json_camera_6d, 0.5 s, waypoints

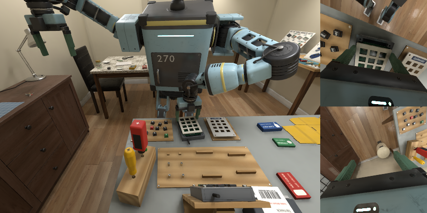R -380 -203 544, 3 85 53, 98 7 -16, 110. L 143 59 772, 2 78 62, 99 -10 9, 96. Base. Camera 510, -3 -85 -53
{"right": {"position": [-0.380, -0.203, 0.544], "rotation": [0.171, -0.531, 0.830, 0.985, 0.067, -0.160], "gripper": 0.110}, "left": {"position": [0.143, 0.059, 0.772], "rotation": [-0.127, -0.612, 0.780, 0.992, -0.096, 0.086], "gripper": 0.096}, "base": [0.000, 0.000, 0.000]}

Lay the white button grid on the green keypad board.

{"right": {"position": [-0.380, -0.202, 0.544], "rotation": [0.172, -0.530, 0.831, 0.985, 0.068, -0.160], "gripper": 0.110}, "left": {"position": [0.144, 0.061, 0.777], "rotation": [-0.127, -0.612, 0.781, 0.992, -0.096, 0.085], "gripper": 0.091}, "base": [0.000, 0.000, 0.000]}
